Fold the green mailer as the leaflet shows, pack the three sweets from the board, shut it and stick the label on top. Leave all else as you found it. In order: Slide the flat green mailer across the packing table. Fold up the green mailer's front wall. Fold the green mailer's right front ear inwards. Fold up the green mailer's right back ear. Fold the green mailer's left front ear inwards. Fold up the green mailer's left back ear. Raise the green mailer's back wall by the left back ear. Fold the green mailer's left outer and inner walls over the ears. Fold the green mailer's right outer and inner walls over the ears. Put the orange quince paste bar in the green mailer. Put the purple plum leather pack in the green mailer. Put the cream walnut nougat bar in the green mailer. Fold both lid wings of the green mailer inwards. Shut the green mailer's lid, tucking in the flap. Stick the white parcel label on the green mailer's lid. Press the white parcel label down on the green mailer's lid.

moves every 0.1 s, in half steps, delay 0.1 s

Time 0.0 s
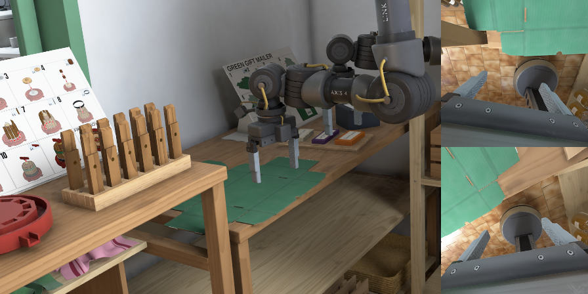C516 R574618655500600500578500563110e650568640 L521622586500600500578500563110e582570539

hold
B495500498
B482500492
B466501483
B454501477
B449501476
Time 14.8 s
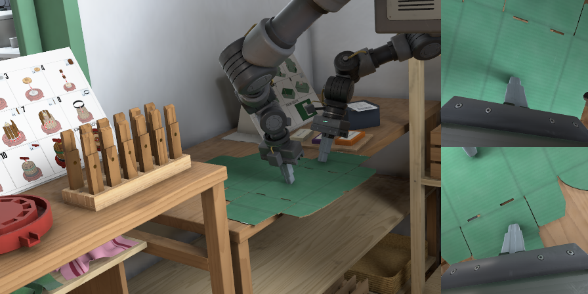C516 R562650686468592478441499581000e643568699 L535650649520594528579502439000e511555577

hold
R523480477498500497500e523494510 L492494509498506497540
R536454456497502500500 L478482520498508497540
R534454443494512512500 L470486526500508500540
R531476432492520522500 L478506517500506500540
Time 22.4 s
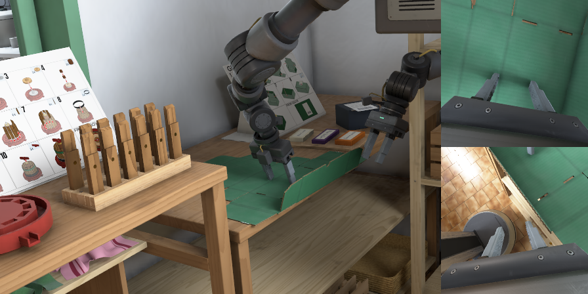C516 R592642653455586476452499588053e685573686 L529650654523594526575500434064e513553584

R462502548500472497500
R446500551499470498500
R442500546499470498500
R440500530500474500500
R435500508500478500500
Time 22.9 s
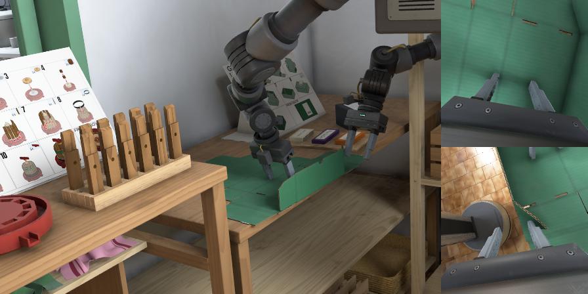C516 R583642664464586465432500573055e668570697 L529650654523594526575500434064e513553584

R438500480
R441500460
R448502447
R456502448500500500474
R471500460
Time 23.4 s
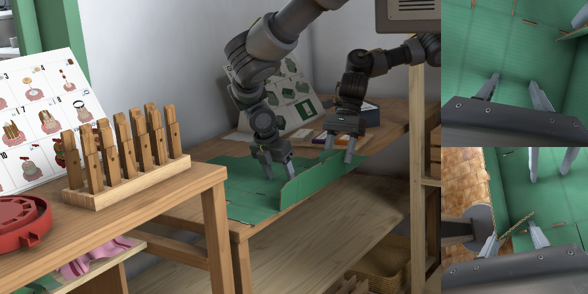C516 R567642656467586462425500566056e651573695 L529650654523594526575500434064e513552584

R490500477500500500460
R500502487500500500471
R505502493
R500502497
R499502498
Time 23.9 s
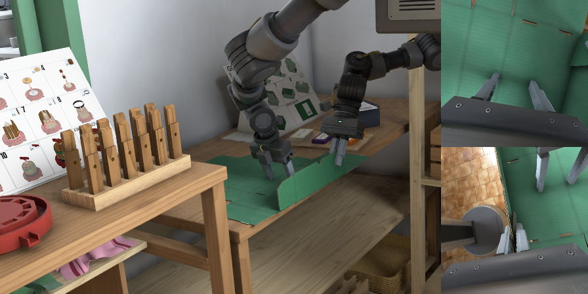C516 R566642651467587462425500566009e648575692 L529650654523594526575500434064e513552584

hold
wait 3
R496502501500500500533
R492502506
R487502513
R488502517
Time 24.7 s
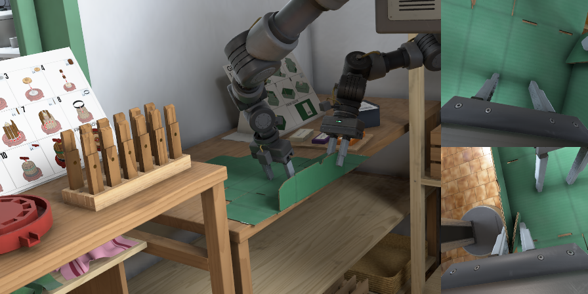C516 R565642651467587462425500566022e647575692 L529650654523594526575500434064e513552584

R493502521500498500509
R507500528
R520500535
R528502539
R528502539
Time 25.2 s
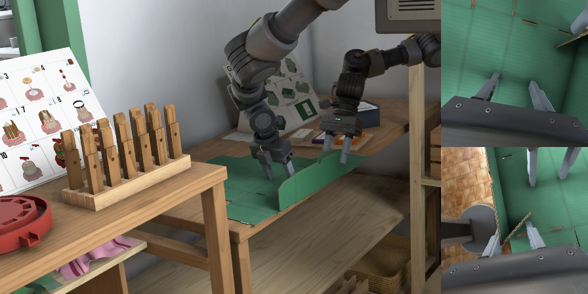C516 R567642658467587462425500566045e648573694 L529650654523594526575500434064e513552584

R526502536
R526494536500500500525
R519458536
R510426538499502498500
R494430538499510496500
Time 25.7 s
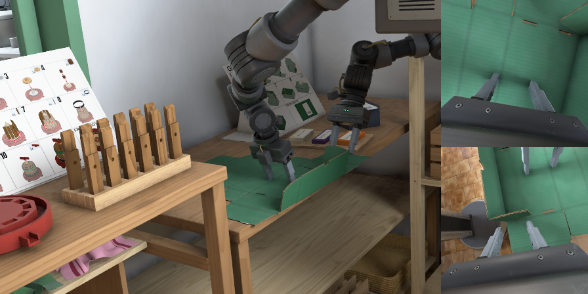C516 R573638667467587462425500566049e656569700 L529650654523594526575500434064e513552584

R486456534499518493500
R483480526498528491500
R485494520498534491500
R485500517500536490500
R482502519500536490500
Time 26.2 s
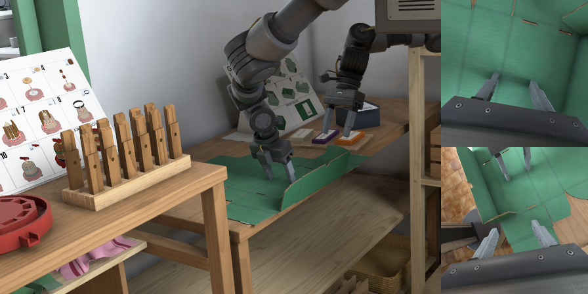C516 R570627675465589470442505581070e655565704 L529650654523594526575500434064e513552584

R478502520499536488500
R478504520497536490500
R477504523498536491500
R480504523500536490500
R479504522499536488500e471494502
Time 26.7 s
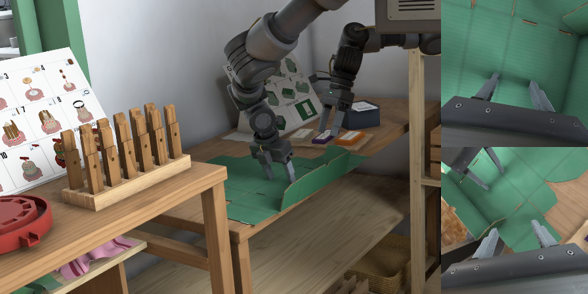C516 R565628680465591480473510596070e650566703 L529650654523594526575500434064e513552584

R478504520499536488500e467486510
R477504523500536490500e468488508
R479504522500536490500e467492500
R479504522500536490500e464486506
R477504523499536488500e459482509
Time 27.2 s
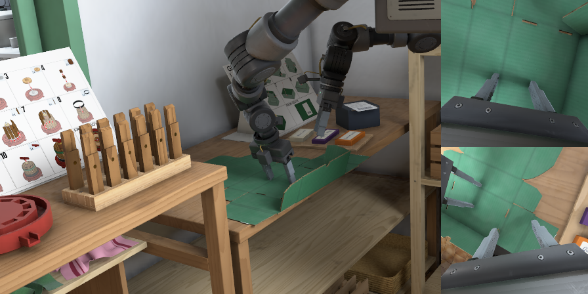C516 R560628686469595491507512599070e642564704 L529650654523594526575500434064e513552584

R477504523499536488500e459478512
R478504520500536490500e458478508
R481504521500536490500e458476508
R482504519497536490500e457478504
R482506516497536490500e454476503
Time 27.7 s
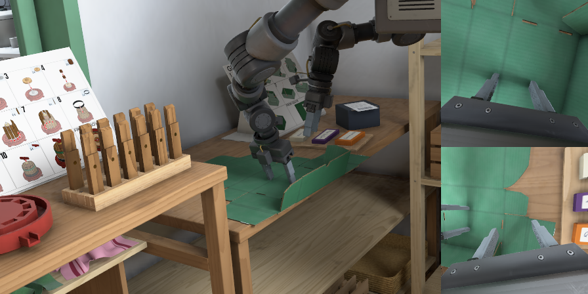C516 R555629691476597500541510591070e631558706 L529650654523594526575500434064e513552584

R482510516500536490500e456480499
R478518520501530492500
R471530525499524493500
R463558527499514496500
R460580524
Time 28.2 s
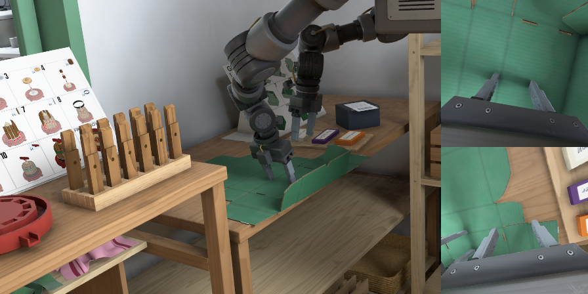C516 R549634697484599504565507575070e619554705 L529650654523594526575500434064e513552584

R474560515
hold
hold
hold
hold
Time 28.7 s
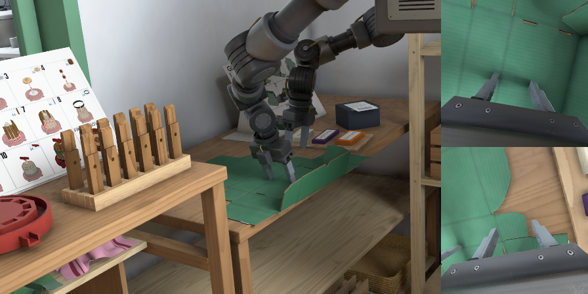C516 R544644699485599504566507575070e613556700 L529650654523594526575500434064e513552584

R498504501
R498510501
R497522500
R496532498
R496534498
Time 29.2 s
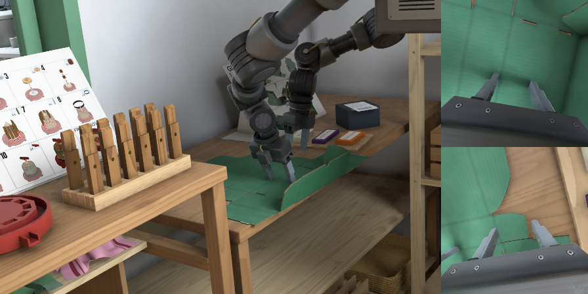C516 R544647699485599504566507575070e613557699 L529650654523594526575500434064e513552584

R493526498
R491514495
R489504489
R487502487
R489498493
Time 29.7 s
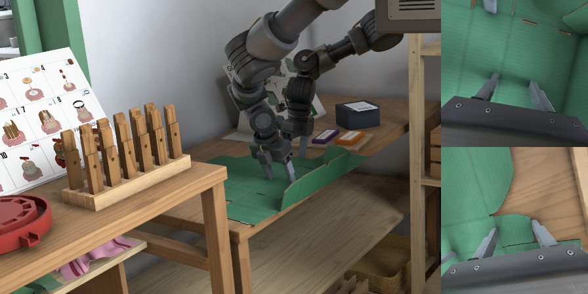C516 R543651697485599504566507575071e611558695 L529650654523594526575500434064e513552584

R491490492497500502500
R491480492494500505500
R490472490491500507500
R486466488491500507500
R483466485491500507500
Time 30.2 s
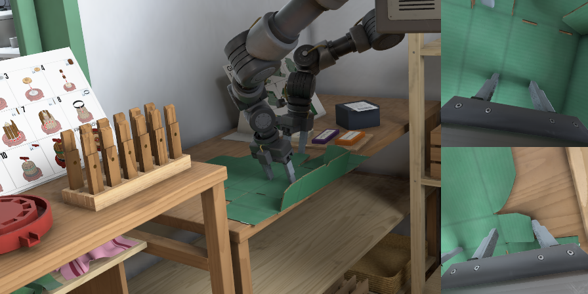C516 R542647697483599502566509575071e612558697 L529650654523594526575500434064e513552584

R481466482489500509500
R481470479489500509500
R487476487
R497482500494500505500
R511498514495500504500
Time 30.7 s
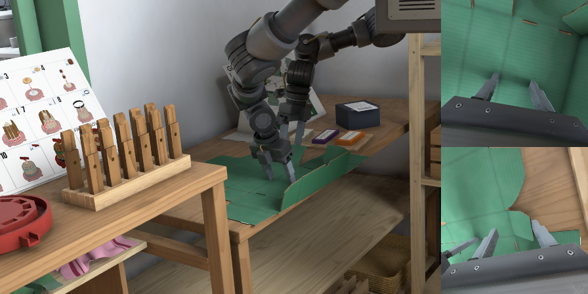C516 R540638694478598496565517574071e614556700 L529650654523594526575500434064e513552584

R520522525495500504500
R520546525495500504500 L503516498
R512556519
R500544503498500504500
R489520489497500505500
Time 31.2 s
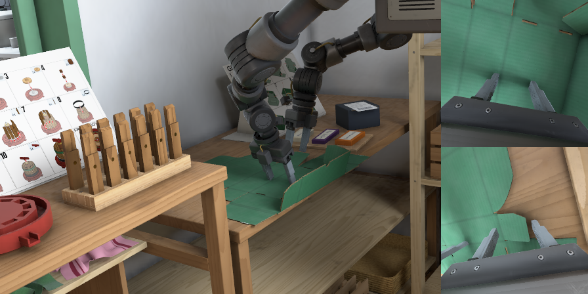C516 R544646699476597493564522573070e619559701 L529650654523594526575500434064e513552584

R486498486495500507500
R486476488492502509500
R486464486490498513495
R483460478488492517500 L503516498
R475464469492484516491 L502516496
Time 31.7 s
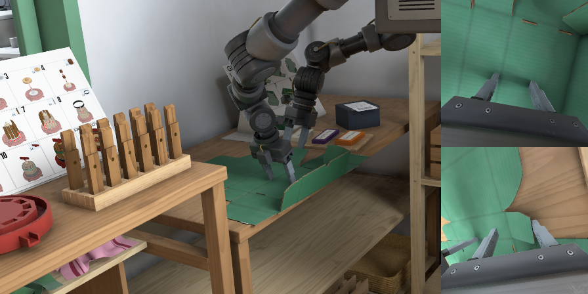C516 R541642695467594487562532572068e622560701 L529650654523594526575500434064e513552584

R473476463500476513500
R477488465505470509497
R485498471508468507500
R490502477508466504500
R489504480507466502500
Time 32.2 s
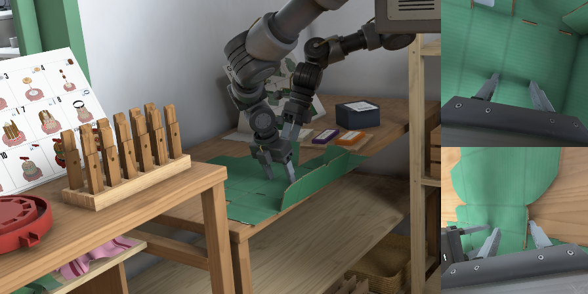C516 R536637686463591480539535585059e622559701 L529650654523594526575500434064e513552584

R487506480504466502500
R483510472500466503500
R481514469497466500500
R481522469500468497500
R482532474505472496500
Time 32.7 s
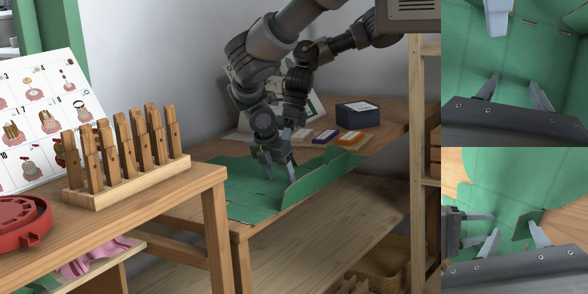C516 R532639679469591471510534594059e612557699 L529650654523594526575500434064e513552584

R484544477511474494500
R488536484511482494500
R494518492
R497506500
hold
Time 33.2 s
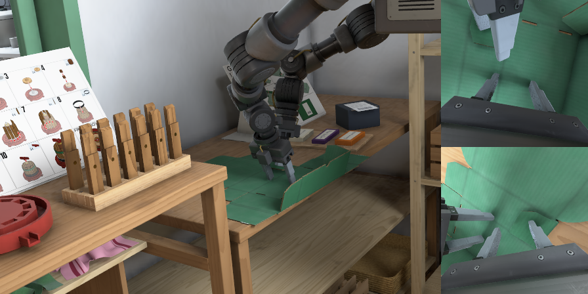C516 R530647675477593472496527596059e600555690 L529650654523594526575500434064e513552584

hold
hold
R503490508496506501500
R509468518489516506500
R515460529489526506500
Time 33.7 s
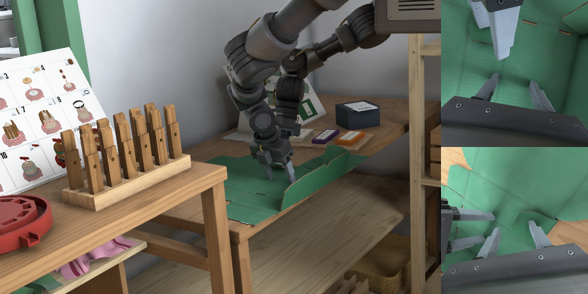C516 R530645676475593471498529596059e601555691 L529650654523594526575500434064e513552584

R518466532492532503500e563506544
R518478532498532501500
R518488532500534500500
R513496526500528500500
R506500513500514500500
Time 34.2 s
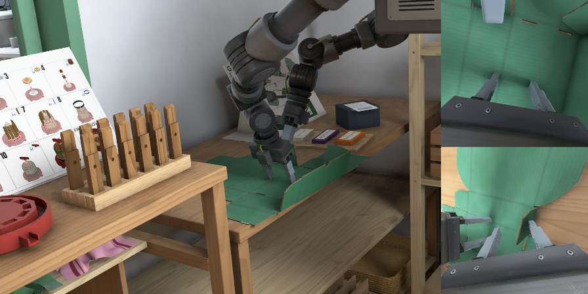C516 R535638684465591477525533591059e617557701 L529650654523594526575500434064e513553584

hold
hold
hold
hold
hold
R518510488510512500540
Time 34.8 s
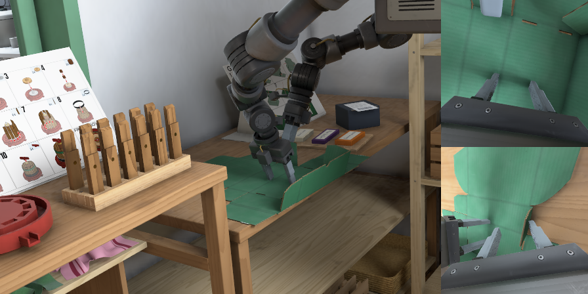C516 R535638685464591478528533590059e619558701 L529650654523594526575500434064e513553584

R541516475521524501540
R554518468524528501540
R552516469524528501532
R551518467526530500500
R550518466526530500500
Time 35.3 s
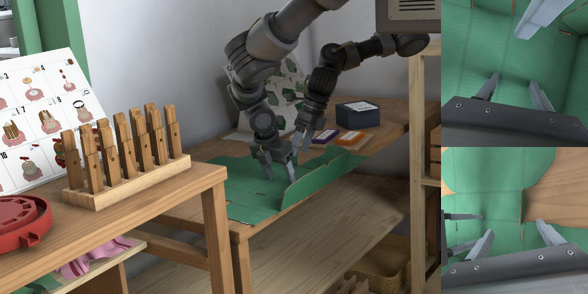C516 R544640680462592497543520588089e631566699 L529650654523594526575500434064e513553584

R549516469526528500500e527526476
R545518472523526500500e514516482
R532526482516518500500
R515532493508510501500
R495524507
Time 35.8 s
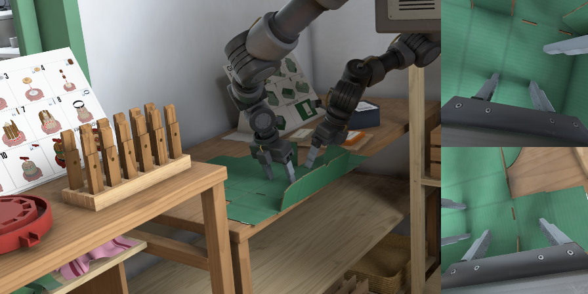C516 R558645671465589528565501576099e637572693 L529650654523594526575500434064e513552584

R483516514
R482516516
R484518515 L501510494498500501492
R489526511 L493478485
R495530504 L485442471
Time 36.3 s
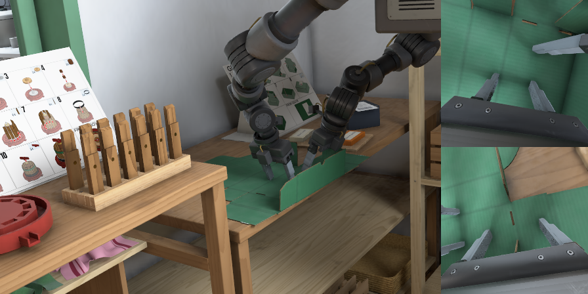C516 R555649674466589530567501575099e634572693 L529650654523594526575500434064e513552584

R501526502 L484422454
L490430436e434468427
L493442424
L498452417
L503458413
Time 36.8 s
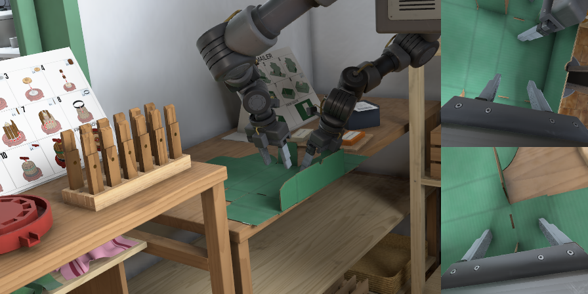C516 R554650674466589530567500574099e634572692 L527634640522594526575501434056e498545567

L507462413500500497485
L515476409505492496500
L523490410509480493500
L531504414511474491500
L535510416513472490500e514516376
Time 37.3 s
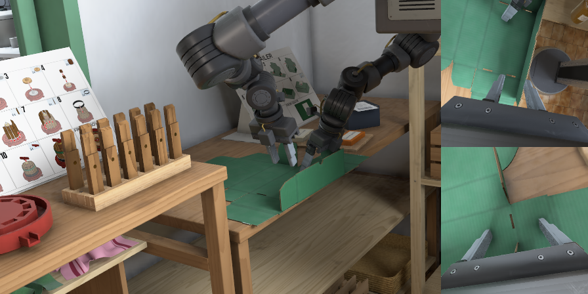C516 R554650674466589530567500574099e634572692 L530626616522592531580501440041e491544540

L537514417514472489500
L533512423513474490500
L518508452508482494500
L506504485
hold
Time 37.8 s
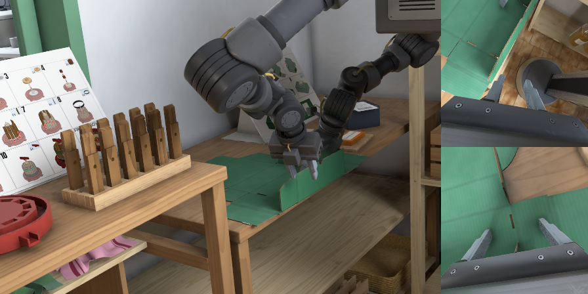C516 R554650674466589530567500574099e634572692 L539628595520587546592500460041e497548510

hold
L498500504
hold
L504524499
L519566492500498500500
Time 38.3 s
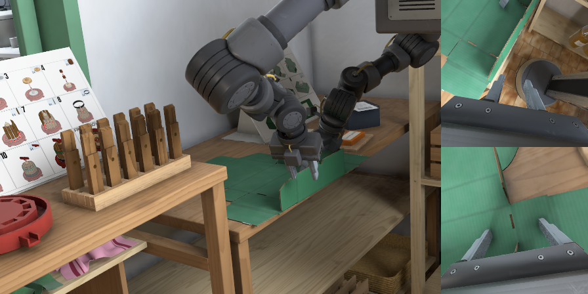C516 R554650674466589530567500574099e634572692 L539628595520587546592500460041e497548510

L512578499500502500515
L482556516500514500500
L454528539500524500500
L442510549500528500500
L445504553497530500500
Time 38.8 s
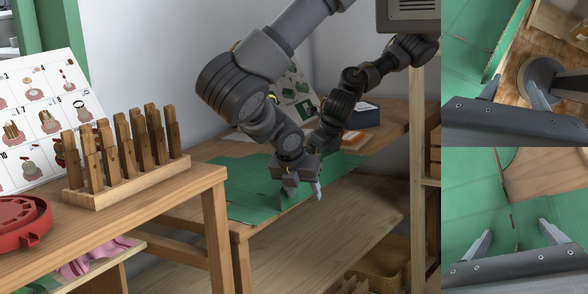C516 R554650674466589530567500574099e634572692 L537641598524586545588501452056e500554514

L462500561497528500500e476486583
L487500567500520500500e486494582
L516500569500510500500e502508570
L538502564498502501497e512518560
L550502563
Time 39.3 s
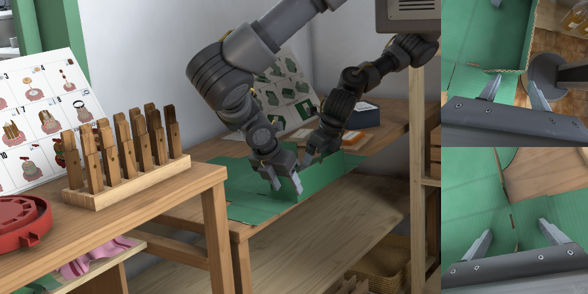C516 R554650674466589530567500574099e634572692 L531642613533586538576500435056e496552534

L544502546500500500474
L527500525
L515502506500500500469
L510502497
L506502498
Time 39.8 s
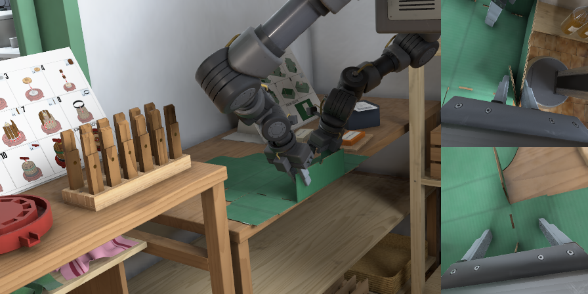C516 R554650674466589530567500574099e634572692 L541642622532587538576500435017e499556543

hold
hold
hold
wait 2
L497502502499502498533
L491502507
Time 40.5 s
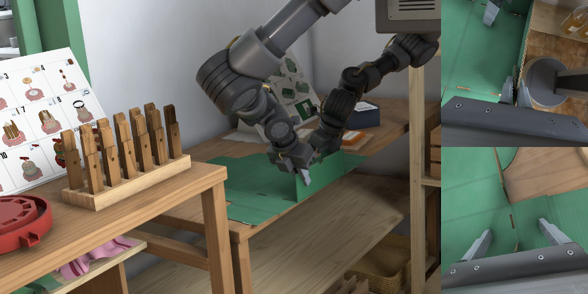C516 R554650674466589530567500575099e634572692 L542642622532587538576501435009e499557542

L483502511
L479502509
L476502499500500500506
L472502484
L468502472
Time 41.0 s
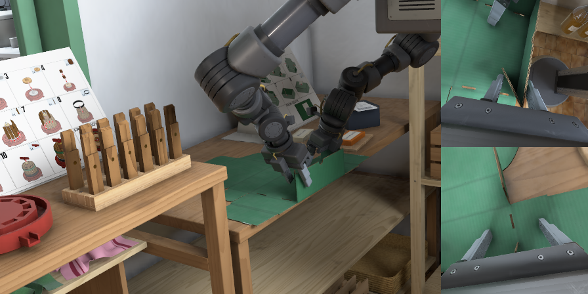C516 R554650674466589530567500575099e634572692 L538642623532587538576500435045e499555543

L468500469
L470502468
L470502468
L469478474500500500525
L464438483e469452471
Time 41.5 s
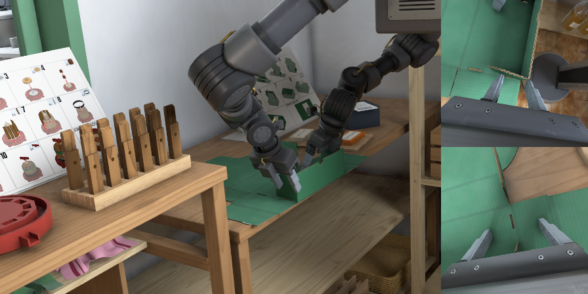C516 R554650674466589530567500575099e634572692 L530642614532587538576500435045e496553534

L461424495499494498500
L461444505495486497500
L467470513492478496500
L476488514490470497500
L481498515490464497500
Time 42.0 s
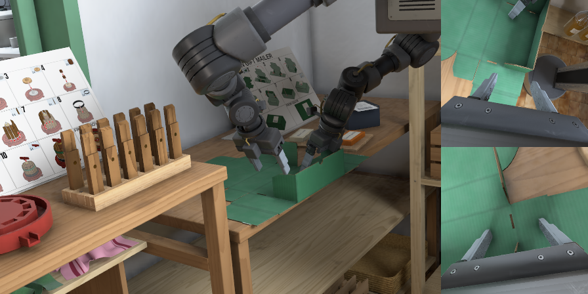C516 R554650674466589530567500575099e634572692 L521627612529587539582498443070e490543529

L480502516490462497500
L477504516490464497500
L474504518490464497500
L475506520489464496500
L476504521489464496500
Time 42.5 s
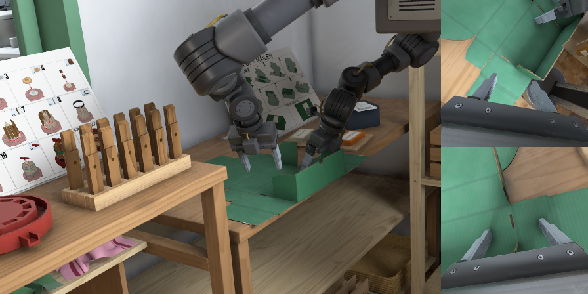C516 R554650674466589530567500575099e634572692 L515627616518590539596492473070e491544531

L475504520489464499500
L475504520489464499500
L474504518490464497500
L474504518490464497500e501498530
L475506520490466497500e500496536
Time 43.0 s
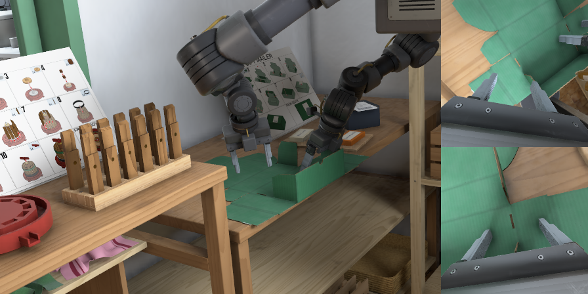C516 R554650674466589530567500575099e634572692 L509628620508593535599489508070e492546538

L475506520489464499500
L475506520489464499500
L475504520489464496500
L474504518489464496500
L476504519490464497500
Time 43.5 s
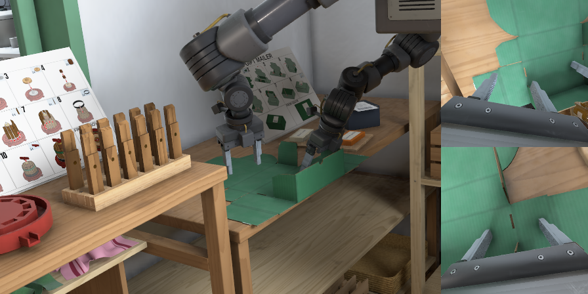C516 R554650674466589530567500575099e634572692 L503629625500596527590489542070e493546548

L481506518490464497500
L481508515489464499500
L478514517490468497500
L473524524492472499500
L471546531494480499500
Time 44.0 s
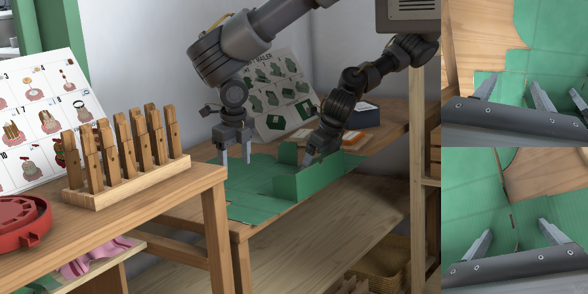C516 R554650674466589530567500575099e634572692 L497630629495598517571491570070e496546559

L470574536
L475574530
L485540517
hold
hold
